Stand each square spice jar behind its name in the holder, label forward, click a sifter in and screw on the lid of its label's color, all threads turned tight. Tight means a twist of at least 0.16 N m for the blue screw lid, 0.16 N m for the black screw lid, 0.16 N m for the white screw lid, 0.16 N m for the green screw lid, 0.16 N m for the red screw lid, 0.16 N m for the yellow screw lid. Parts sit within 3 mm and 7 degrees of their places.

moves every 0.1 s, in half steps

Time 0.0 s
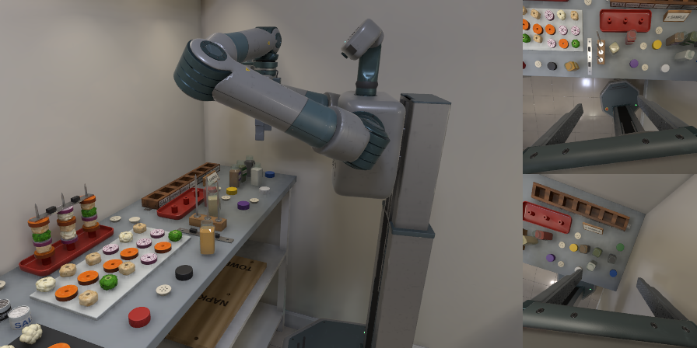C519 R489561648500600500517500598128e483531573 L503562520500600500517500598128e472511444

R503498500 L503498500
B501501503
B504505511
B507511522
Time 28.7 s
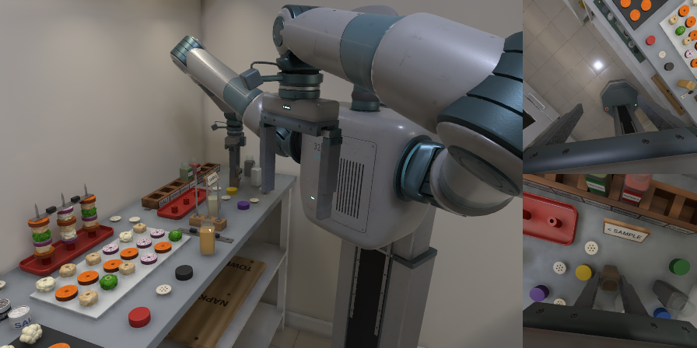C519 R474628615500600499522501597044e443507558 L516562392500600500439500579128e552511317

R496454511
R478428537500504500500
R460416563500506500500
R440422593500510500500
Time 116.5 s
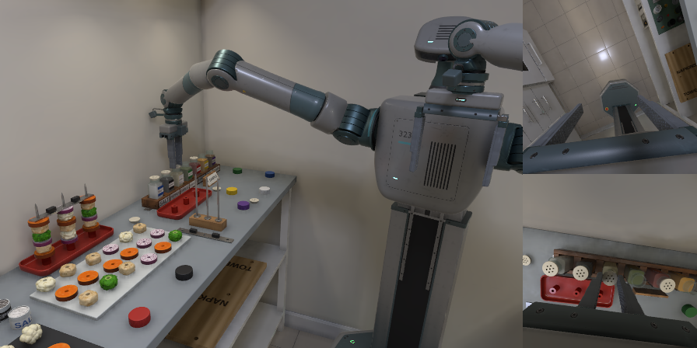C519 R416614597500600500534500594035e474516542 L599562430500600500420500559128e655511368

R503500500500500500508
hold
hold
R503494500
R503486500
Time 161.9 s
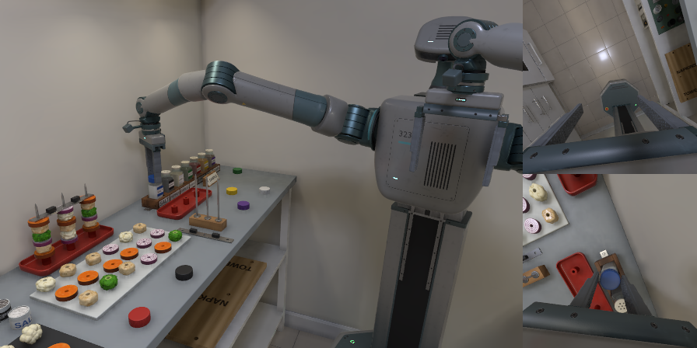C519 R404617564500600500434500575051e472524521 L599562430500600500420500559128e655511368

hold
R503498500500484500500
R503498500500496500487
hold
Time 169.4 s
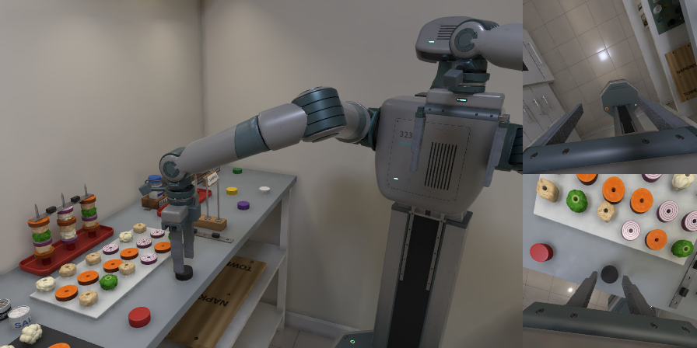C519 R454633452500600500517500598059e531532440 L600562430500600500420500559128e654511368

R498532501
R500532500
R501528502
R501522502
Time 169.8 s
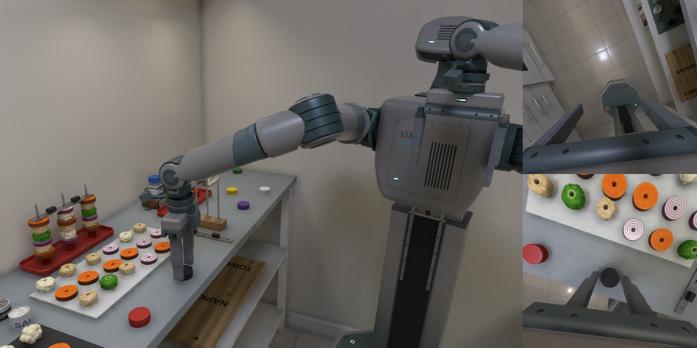C519 R453638452500600501517500598059e530535440 L600562430500600500420500559128e654511368

hold
hold
hold
R501500502500500500480
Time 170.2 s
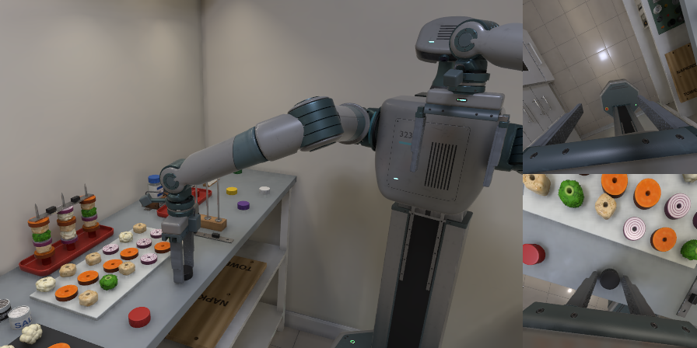C519 R453640452500600500517500598059e530537440 L600562430500600500420500559128e654511368

hold
hold
R501498502
hold
R501498502500500500492
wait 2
R500478510498498501500
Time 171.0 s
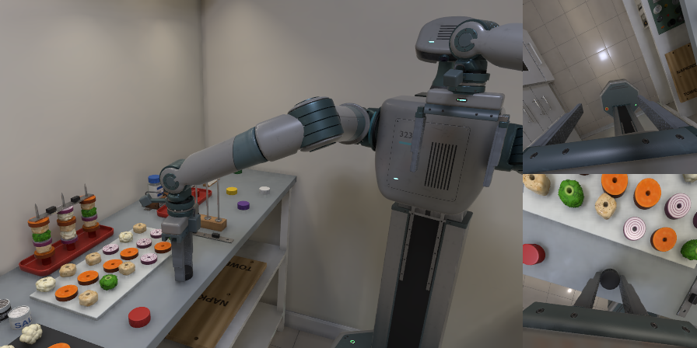C519 R453640452500600501517499598044e530537440 L600562430500600500420500559128e654511368

R496458521498494501500e494470509
R486434551500484500500e478452521
R476424581499472498500
R464424612499456498500
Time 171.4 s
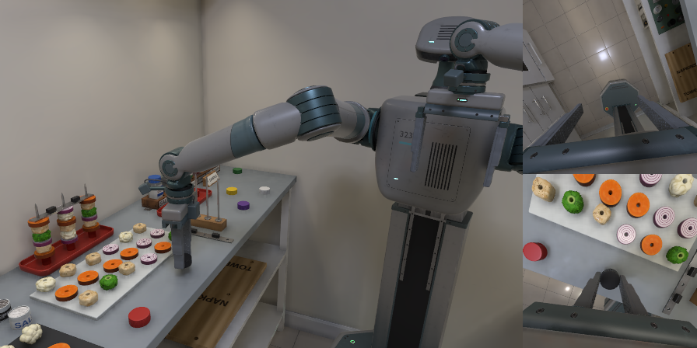C519 R451632458499600500510500599044e528530442 L600562430500600500420500560128e654511368

R458432631500444500500
R455442644502434499500e426444565
R454450649503426500500e421444574
R453456650502420499500
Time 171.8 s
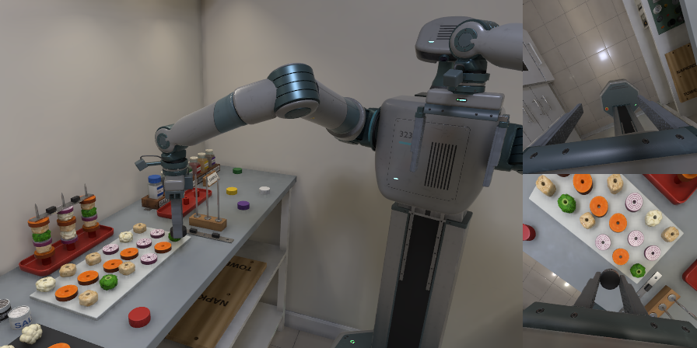C519 R444622479500600500477500597044e517520452 L600562430500600500420500560128e654511368

R453462650500414500500
R452466653500412500500
R452468653501410502500e419454608
R452470653501410502500
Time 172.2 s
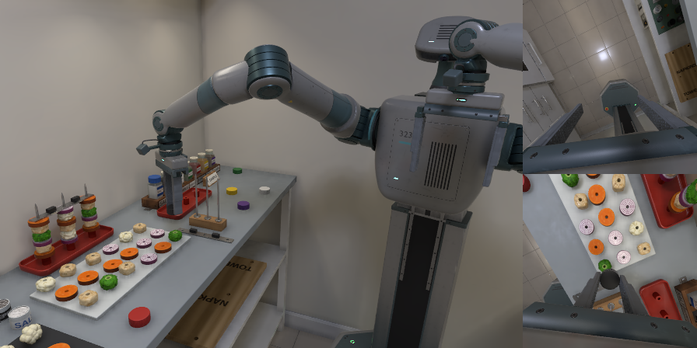C519 R436617503500600500435501576044e503512468 L600562430500600500420500559128e654511368

R454472655501412502500
R454474655501416502500
R452474653500420500500e436474631
R454474652500428500500e441480634
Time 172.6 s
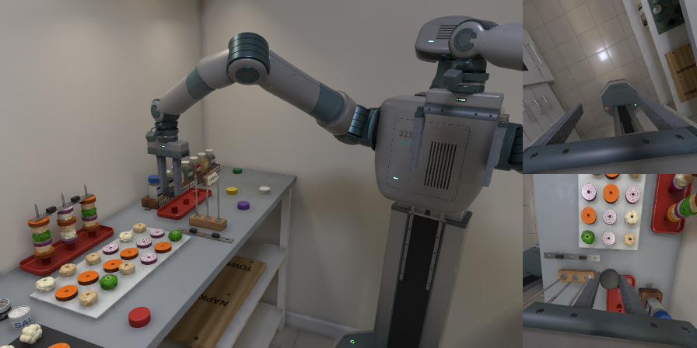C519 R428613527500600500408500538044e492505488 L599562430500600500420500560128e654511368

R455474654501436502500e446486635
R455474654501454502500
R454474652501470502500
R454476652
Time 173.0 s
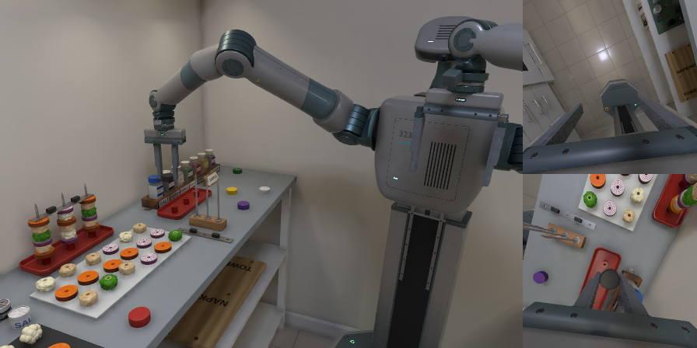C519 R420609551501600500400501510044e483504509 L599562430500600500420500559128e654511368

R454480649
R459490638e464538615
R464498619
R474510589
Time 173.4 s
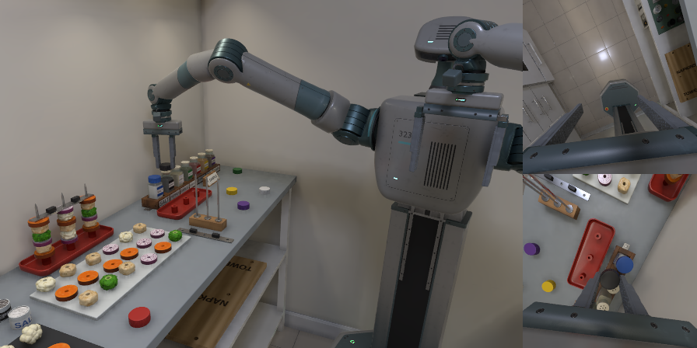C519 R412607574501600500400501507044e477509528 L599562430500600500420500559128e655511368

R484518559
R493516530
hold
hold
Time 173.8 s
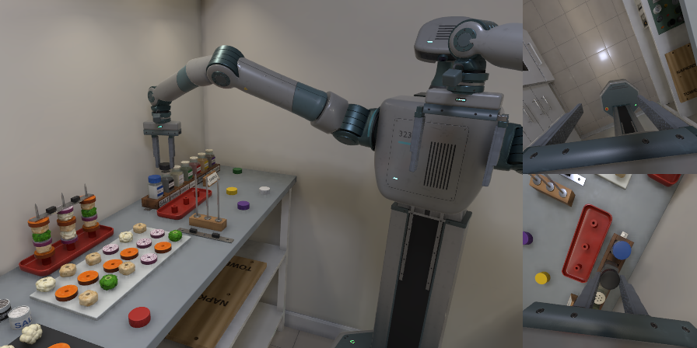C519 R410610581500600500400500507044e475513534 L599562430500600500420500559128e655511368

R504498502
R504498502
hold
hold
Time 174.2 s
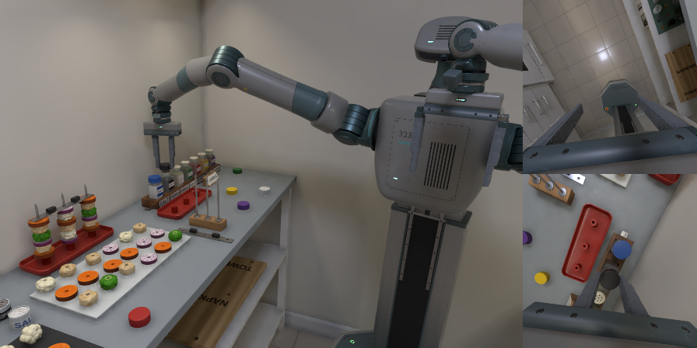C519 R410610581500600500400500507044e475514534 L599562430500600500420500560128e655511368

hold
R504496499
R506496498
hold
hold
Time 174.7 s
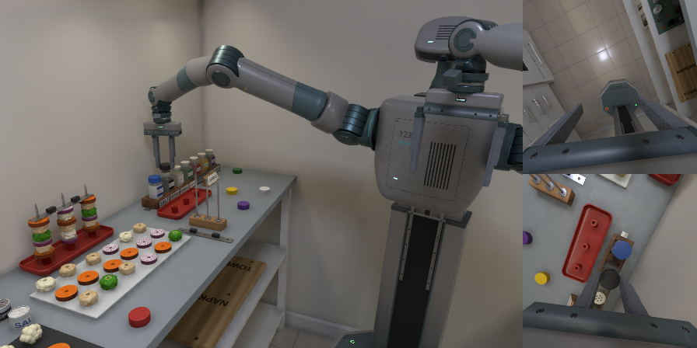C519 R410610581500600500400500507044e475513534 L599562430500600500420500560128e655511368

hold
hold
R503514500
R503528500
R503536500
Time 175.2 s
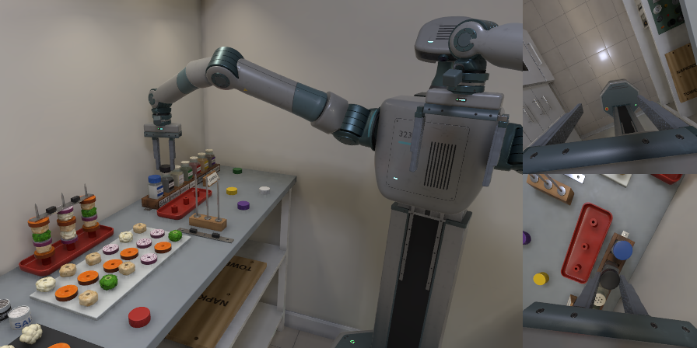C519 R410613581500600500400500507044e474514534 L600562430500600500420500559128e655511368

R501532502498506501500
R501520502498542501500e492522493
R503508500501584502500e490526480
R503502500500618500500e490532473
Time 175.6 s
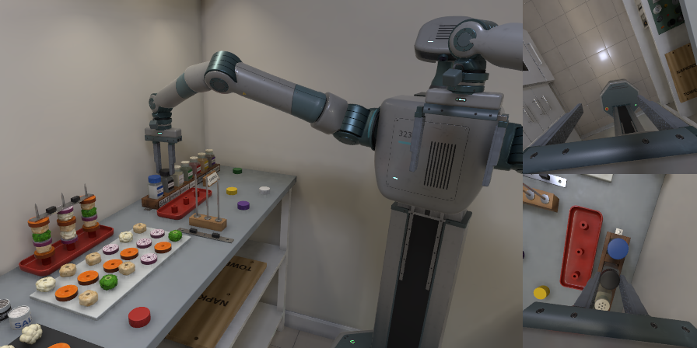C519 R410616581500600500405500532044e473517533 L600562430500600500420500559128e655511368

R503502500500634500500
R503502500499638498500
R503502500500640500500e490538473
R503502500500640500500
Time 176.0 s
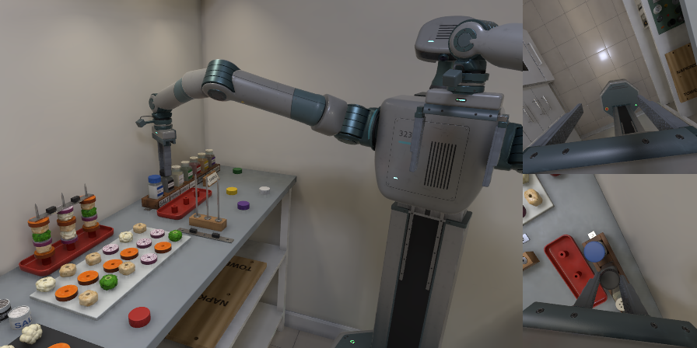C519 R410616581500600500453500588044e472523528 L599562430500600500420500559128e654511368

R504502502500642500500
R504502502500642500500e490538480
R504502502499642498500
R503502500500642500500
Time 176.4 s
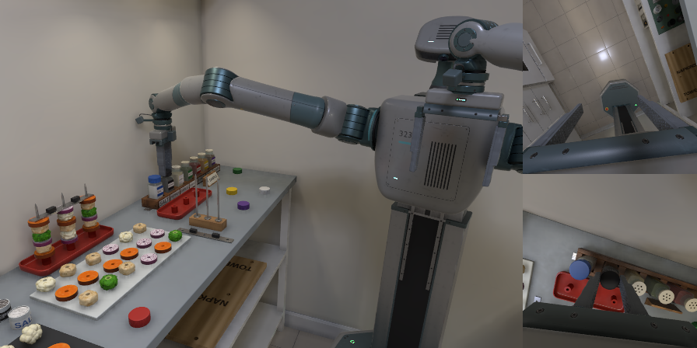C519 R410616581500600500528500596044e471528525 L599562430500600500420500559128e654511368

R504502499500642500500e492534486
R504502499500642500500
R504502499498640501500
R506502501498640501500e494528492
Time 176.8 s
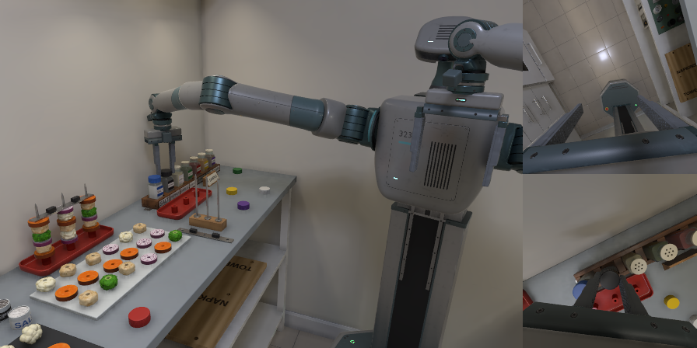C519 R410616581500600500587500550044e470533522 L599562430500600500420500560128e654511368

R506502501498642501500
R504502499498642501500
R504502499500640500500e495526494
R504502499500624500500
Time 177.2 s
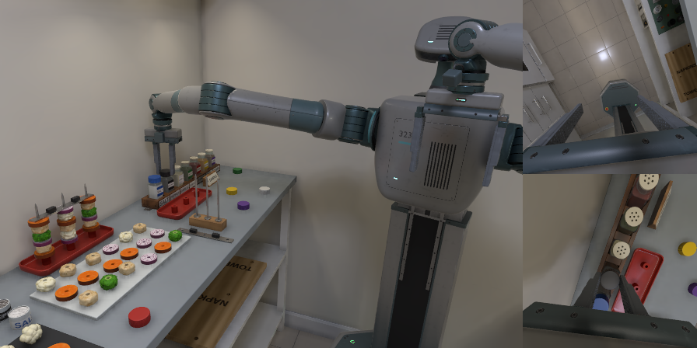C519 R410616581500600500597500476044e469537521 L599562430500600500420500560128e655511368

R504502499500604500510
R504502499500570500508
hold
hold
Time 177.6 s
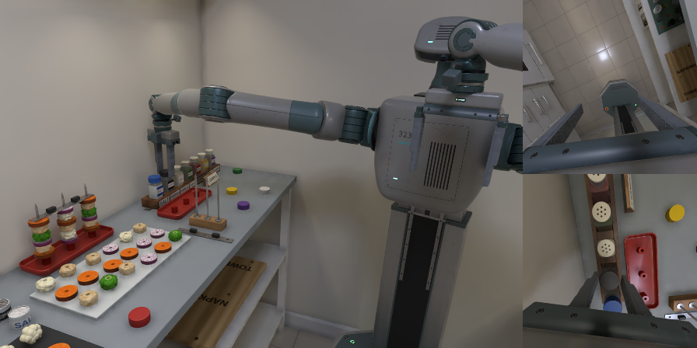C519 R410617581500600500582500443052e469539520 L599562430500600500420500559128e655511368

R503496500498498501500
R503496500498458501500
R503496500500414500500e500486507
R503496500500378500500
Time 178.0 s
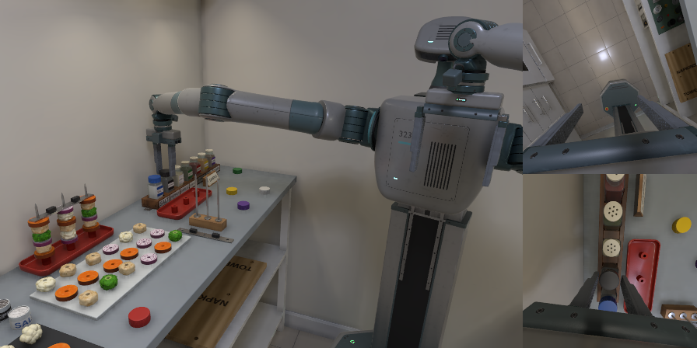C519 R410617581500600500593500464052e469538520 L599562430500600500420500559128e655511368

R503496500500362500500
R503498500500356500500e503480508
R503498500500354500500
R503496500500354500500e504474512
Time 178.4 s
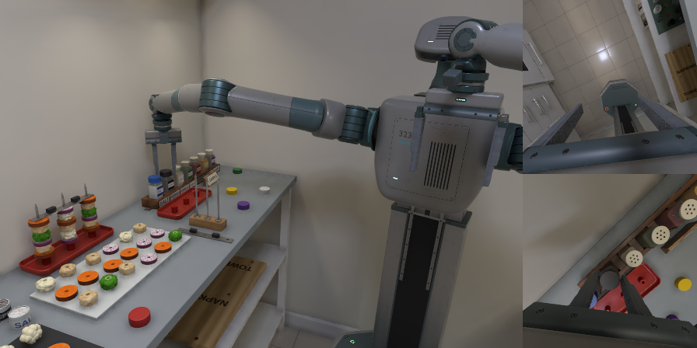C519 R410617581500600500591500541052e469535522 L599562430500600500420500559128e655511368

R503496500500354500500
R503496500500354500500e505472514
R503498500500354500500
R503498500500354500500
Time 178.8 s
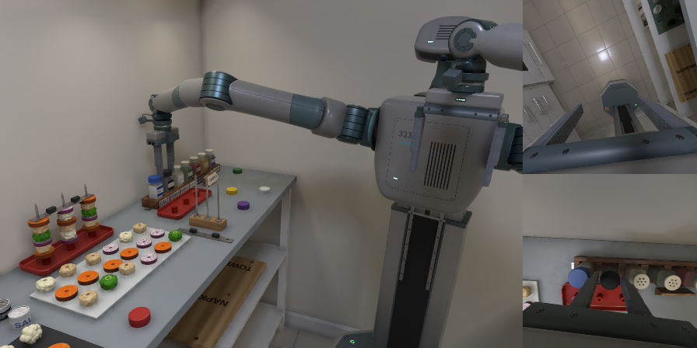C519 R410617581500600500534500594052e470530524 L599562430500600500420500560128e655511368

R504498502500354500500e506472518
R503496500500354500500
R504496499500358500500
R504496499500372500500e507472520
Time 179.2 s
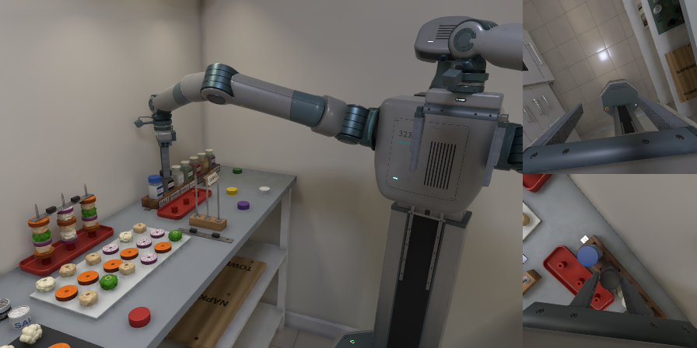C519 R410617581500600500457500590052e471525527 L599562430500600500420500560128e655511368

R503496500500392500500
R503496500501428502500
R503496500501460502500
hold
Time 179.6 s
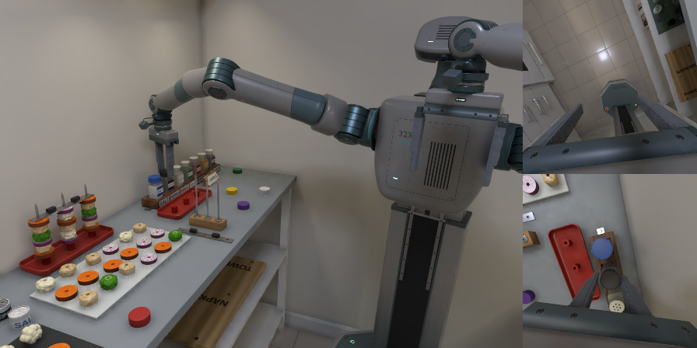C519 R410617581500600500426500567052e472522529 L599562430500600500420500559128e655511368

R502498499500496500487
R503498500
R503498500
R503498500498500501500
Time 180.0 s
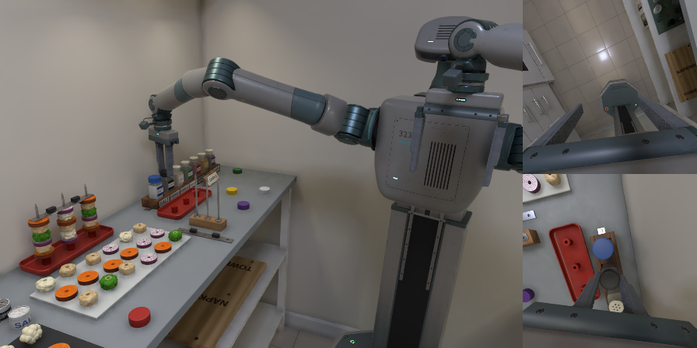C519 R410617581500600501425500566044e472522529 L599562430500600500420500559128e655511368

R503498500498506501493
R503498500498542501500
R503498500500584500500e495522486
R503498500500616500504
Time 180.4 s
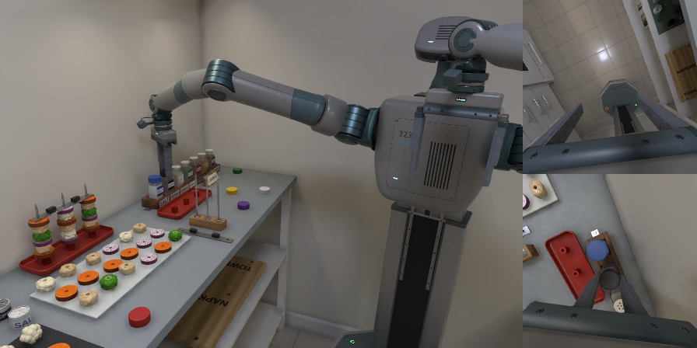C519 R410617581500600500444500583043e472523528 L599562430500600500420500559128e655511368

R503498500500632500500
R503498500500636500500e492536479
R503498500500638500500
R503498500500638500500e494534482
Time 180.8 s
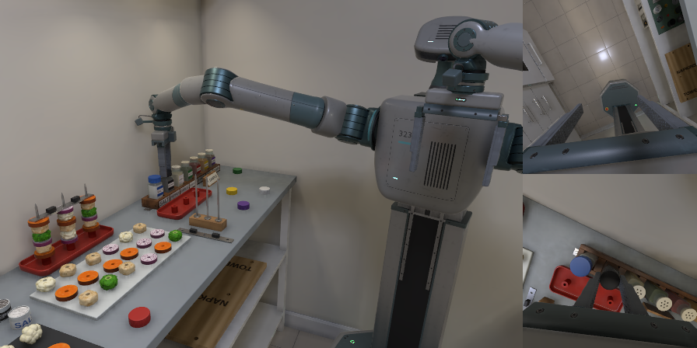C519 R410617581500600500515500599043e470528525 L599562430500600500420500560128e655511368

R503498500500638500500
R503498500500638500500e495530486
R503498500500640500500
R506498501500640500500e496526488
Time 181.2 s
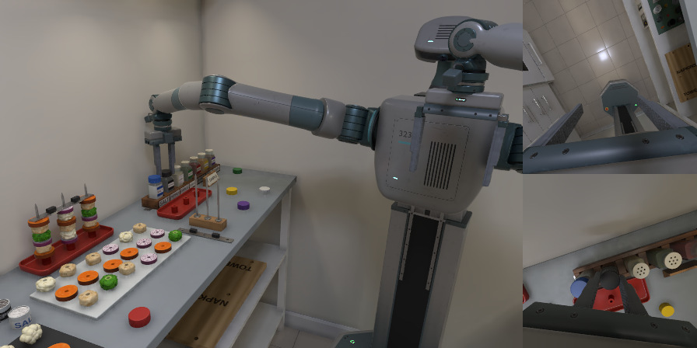C519 R410617581500600500579500561043e470532523 L599562430500600500420500560128e655511368

R506498501500638500500
R506498501500628500500
R506498501502614499500e495524494
R504498499500596497500
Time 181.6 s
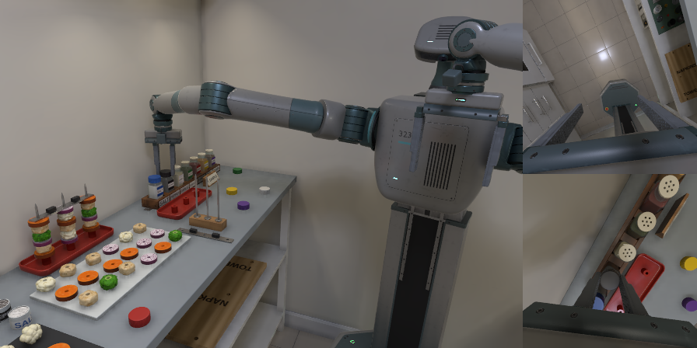C519 R410617581499600500600501497043e469536521 L599562430500600500420500559128e655511368

R504498499500580497500
R506498501499554498500
R506498501
hold
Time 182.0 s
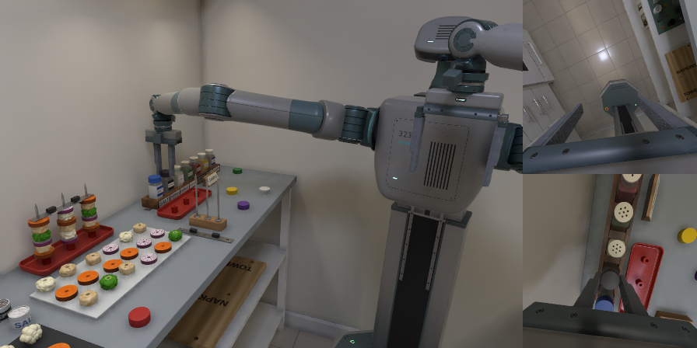C519 R410617581499600500595501469043e469538520 L599562430500600500420500559128e655511368

hold
hold
hold
R504498499500500497510
R504498499500500497509
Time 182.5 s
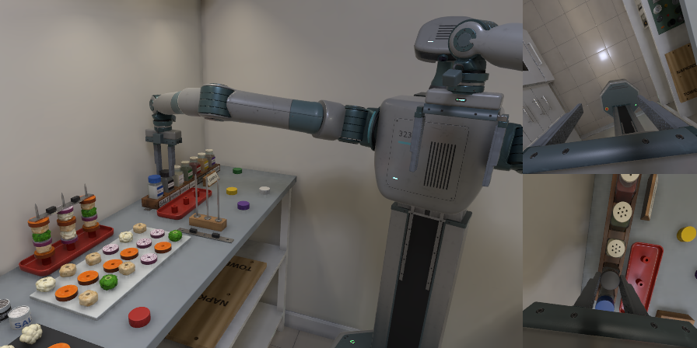C519 R410617581499600500595500468053e469538520 L599562430500600500420500559128e655511368

hold
R503498500500500500500
R503484498
R504462492
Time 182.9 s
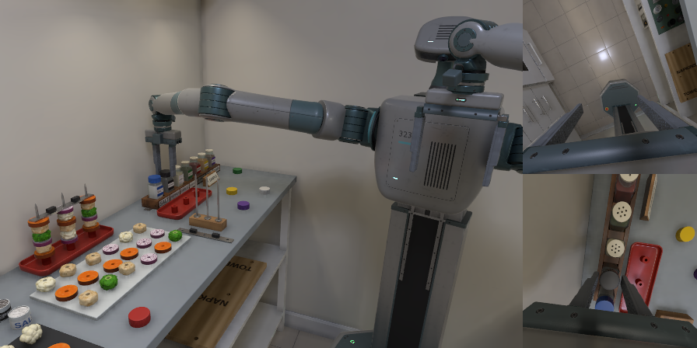C519 R410617581500600500595500468052e469538521 L599562430500600500420500560128e655511368

R508440467
R513428428e522456433
R520438387e531456402
R525456356
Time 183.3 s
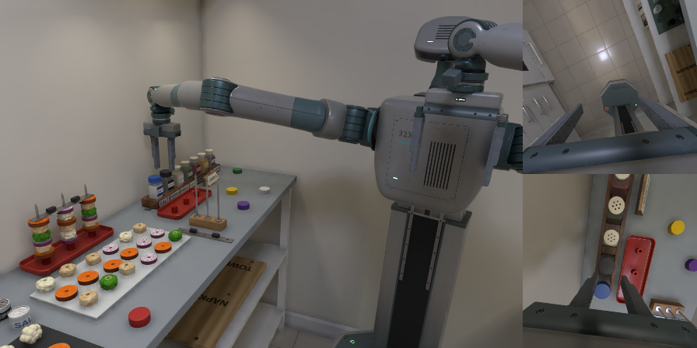C519 R411608572500600500595500468052e472532512 L599562431500600500420500559128e655511368

R528480341500496500500
R529500336500490500500
R531514334500476500500e556504371
R532522336499460498500e560506380
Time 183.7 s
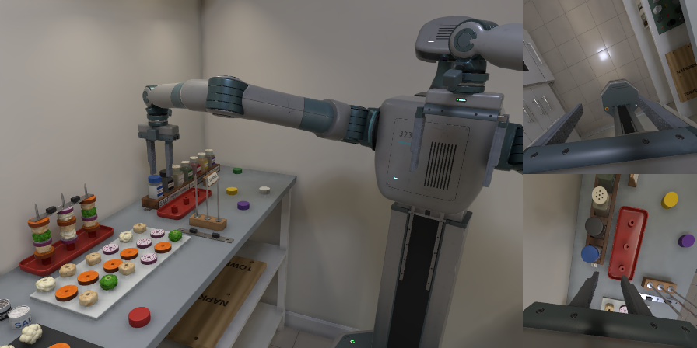C519 R415607546499600500596501472052e480530491 L599562430500600500420500560128e654511368

R532524336499442498503e563506388
R531526334499430498500e565508396
R531526334500420500500e567506402
R531528334500414500500e569508408
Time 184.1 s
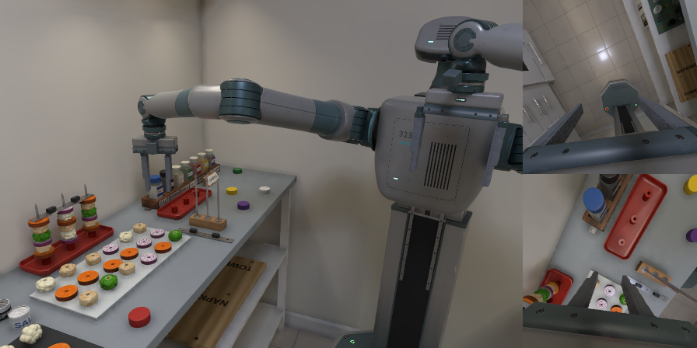C519 R420611520500600500600500507055e490531473 L599562430500600500420500560128e654511368

R531526334500410500500e571508414
R531528334500406500500e567512422
R531526334500406500503e564516429
R528526334500406500500e560518437
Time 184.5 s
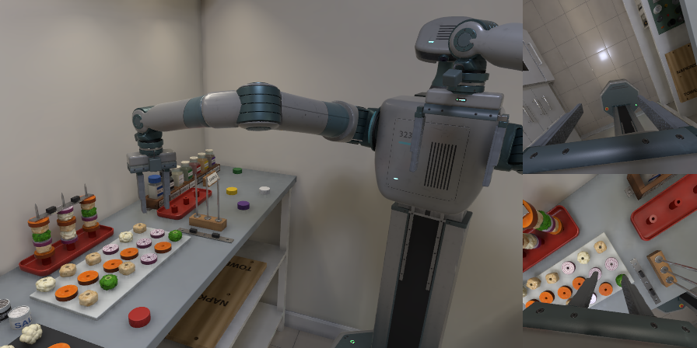C519 R424616494500600500584500554057e501532460 L600562430500600500420500560128e654511369

R530526333499408498500e558520444
R531528334499412498500e553522450
R531528334499416498500e549526456
R529528336500424500500e543532460
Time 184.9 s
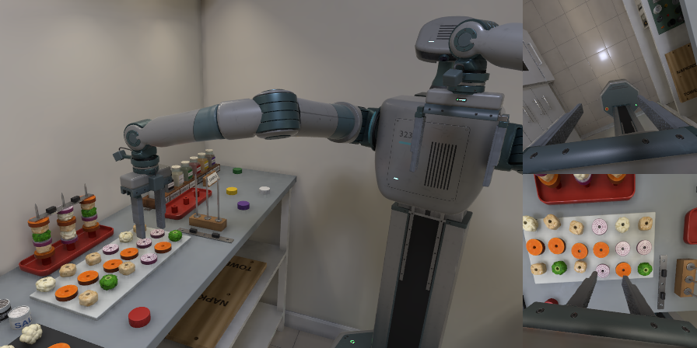C519 R429621467500600501548499588058e511535452 L600562430500600500420500560128e654511369

R528528334498436501500e538532467
R528528334498454501500
R529528336498472501500
R529526336
